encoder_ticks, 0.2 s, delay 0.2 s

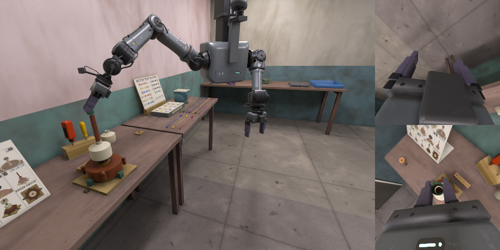R joints -20 130 -33 77 -34 10 -6, 370 -864 1167, 14 -60 -79, -97 -24 1, 28. L joints 24 -10 -40 89 19 -115 27, 461 -44 949, 0 0 -100, 7 -100 0, 94. Torso joints 486. Base. Camera 1197 -672 1374, -88 28 -38, 31 95 -3
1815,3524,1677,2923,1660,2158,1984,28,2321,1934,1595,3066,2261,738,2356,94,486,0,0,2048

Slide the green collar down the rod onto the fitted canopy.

1772,3507,1706,2842,1650,2279,1956,0,2321,1935,1595,3067,2261,737,2356,94,486,0,0,2048
